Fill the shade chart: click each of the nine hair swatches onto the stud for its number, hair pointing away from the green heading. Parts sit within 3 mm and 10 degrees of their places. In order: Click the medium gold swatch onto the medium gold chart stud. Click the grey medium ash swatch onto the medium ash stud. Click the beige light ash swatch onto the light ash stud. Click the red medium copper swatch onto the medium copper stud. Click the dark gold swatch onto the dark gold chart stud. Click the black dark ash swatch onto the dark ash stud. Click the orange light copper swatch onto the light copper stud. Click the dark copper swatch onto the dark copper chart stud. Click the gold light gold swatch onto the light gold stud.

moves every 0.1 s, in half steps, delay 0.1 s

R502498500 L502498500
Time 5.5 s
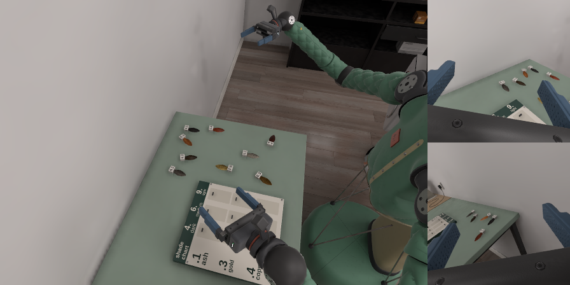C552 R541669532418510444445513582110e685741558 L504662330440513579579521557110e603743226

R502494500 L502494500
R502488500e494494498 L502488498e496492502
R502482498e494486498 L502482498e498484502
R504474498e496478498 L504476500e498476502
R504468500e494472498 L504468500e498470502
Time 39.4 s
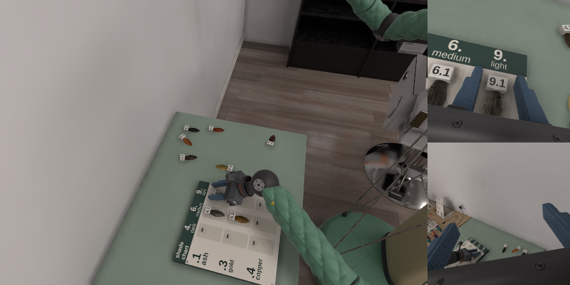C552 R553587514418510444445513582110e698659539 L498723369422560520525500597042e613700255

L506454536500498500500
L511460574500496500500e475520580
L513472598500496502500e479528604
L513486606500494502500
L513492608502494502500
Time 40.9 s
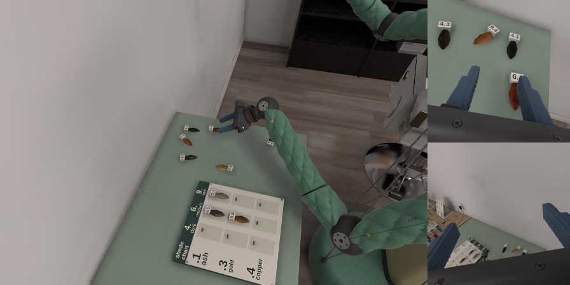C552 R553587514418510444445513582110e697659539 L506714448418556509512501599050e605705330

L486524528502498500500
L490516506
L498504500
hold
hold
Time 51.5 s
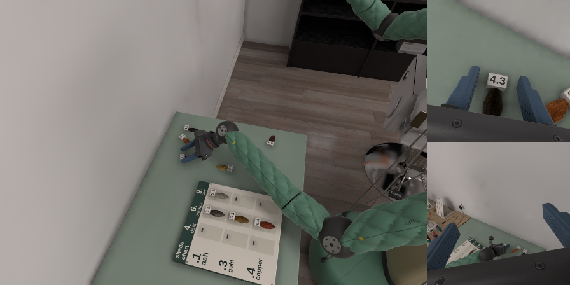C552 R553587514418510444445513582110e698659539 L467728412417556492490500600050e592699318

hold
hold
L502496496500500500460
L500496496500500500460
L500496498500500500460
hold
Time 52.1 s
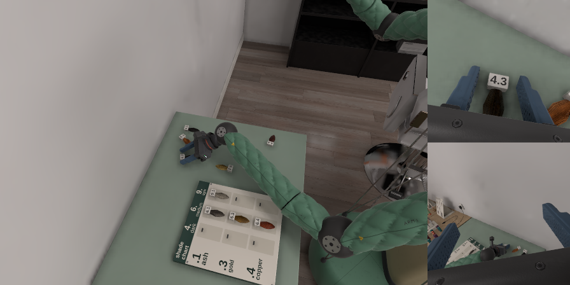C552 R553587514418510444445513582110e698659539 L466728412417556492490501600040e592699318

L502498498502500502471
hold
L502498498500500500500
hold
hold
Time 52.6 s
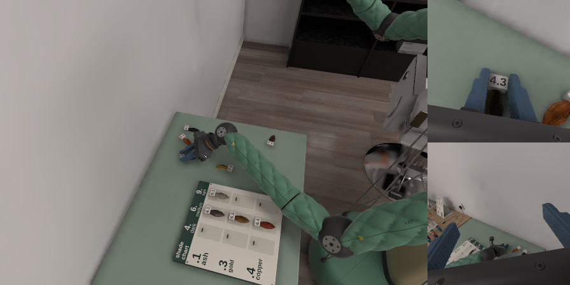C552 R553587514418510444445513582110e698659539 L467728412417555492490500600025e592699318

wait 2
L502480498
L504460494
L512436476500502500500
L522428454500506500500
L535444430500508500500
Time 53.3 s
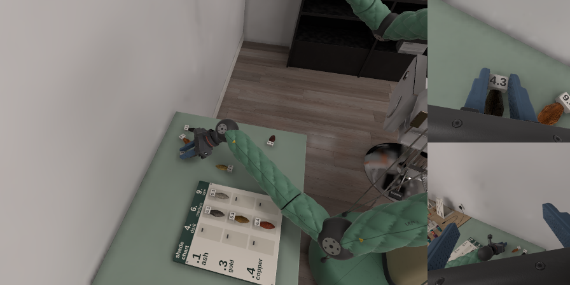C552 R553587514418509444445513582110e698659539 L468719409417556493492500600025e592699311

L545468412500510500500e527518410
L549488406500512500500e537518404
L551494404500512500500
L549498406500510500500
L549502406500510500500
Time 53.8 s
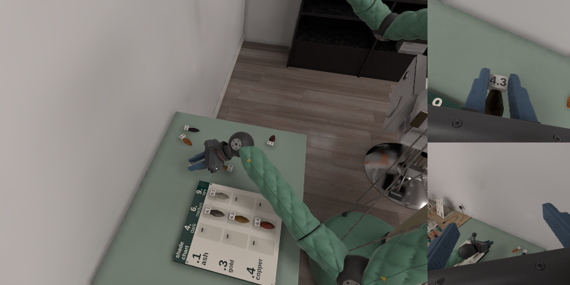C552 R553587514418510444445513582110e698659539 L481713386417556502502500600025e602703282

L549500406500512500500
L551498402500512500500
L549498406500512500500
L549500406500512500500e543474394
L549498406500512500500e545468396
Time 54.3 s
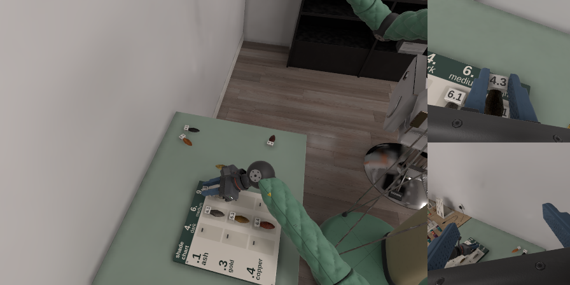C552 R553587514418509444445513582110e698659539 L494713361418556511513500599025e614698250

L551498406500512500500
L549502406500512502500
L547506410502510502500
L541516420502508500500
L530524442500508500500e530468448
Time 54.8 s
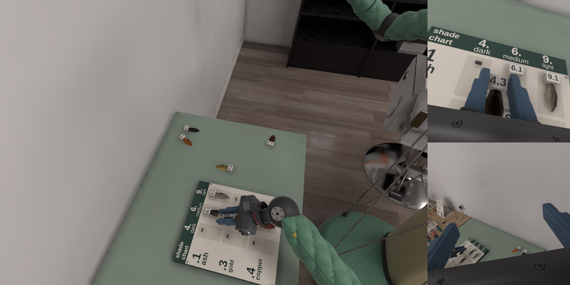C552 R553587514418509444445513582110e698659539 L507714336419555520523500597025e627684221

L520532464e522488476
L510532484e512504498
L502520494e502508508
Le498504508
hold
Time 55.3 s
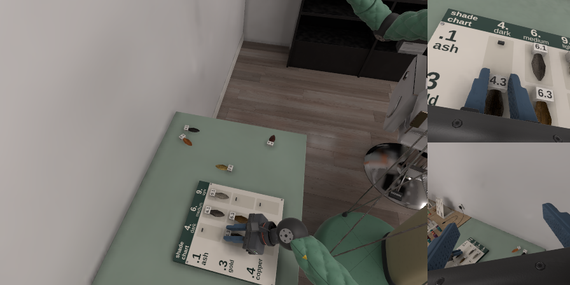C552 R553587514418510444445513582110e697659539 L510721330419555522526500597025e631682218

hold
L502500496
L502502496
L502508498
L502514498
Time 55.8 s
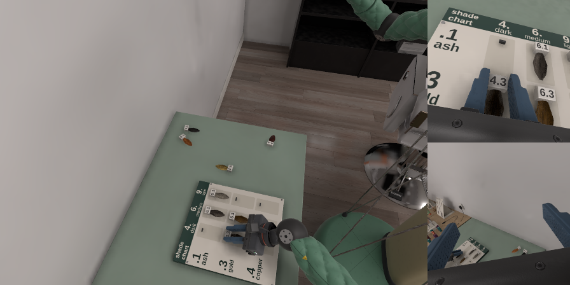C552 R553587514418510444445513582110e698659539 L510722329419555522526500597025e632682218

L502518498
L502520498
L502520498
L502516498
L502504498
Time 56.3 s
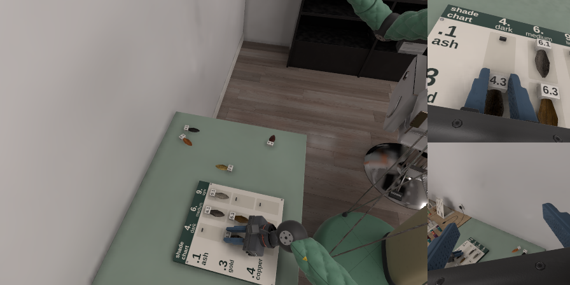C552 R554587514418509444445513582110e697659539 L510724330418553522526500597025e632683219

L502492498e488498500
L502490498e490500502
Le492500504
hold
hold
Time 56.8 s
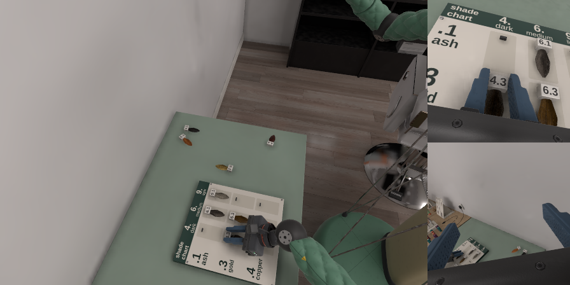C552 R553587514418510444445513582110e698659539 L510724330419555522526500597025e632683218

L502490498500500500517
hold
hold
hold
hold
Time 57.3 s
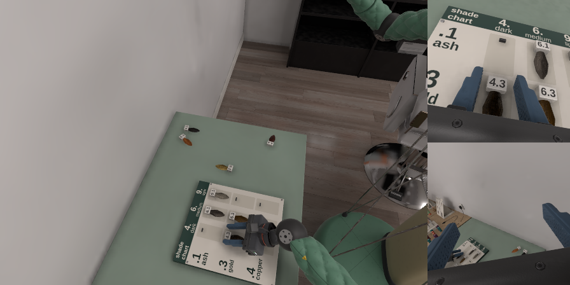C552 R553587514418509444445513582110e698659539 L510722330419555521526500597042e631683218

hold
hold
hold
hold
L502480498
L500462504
